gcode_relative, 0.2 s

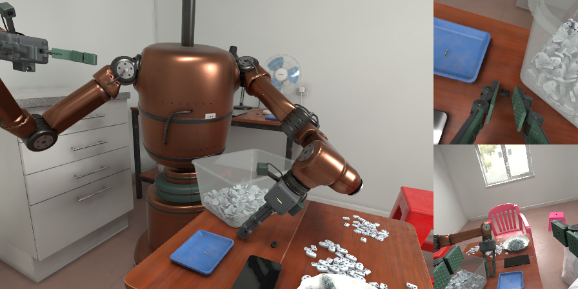R 550 -350 1051, 63 77 -13, 77 -63 3, 138. L 645 51 628, -42 -43 -80, -71 70 0, 26. Camera 1235 -217 1022, -93 28 -25, 28 96 2

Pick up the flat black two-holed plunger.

T2 G91 G1 X-1.5 Y-0.8 Z-2.2
